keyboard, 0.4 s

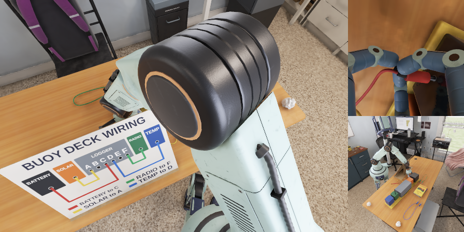R -189 645 262, -14 98 14, -17 -17 97, 7, tips 0 -19 133, 5 -5 123, -9 -4 128. Base. Head 17 66. Camera 680, 0 92 40, 100 0 0

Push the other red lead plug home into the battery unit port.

> d2 s8 x2
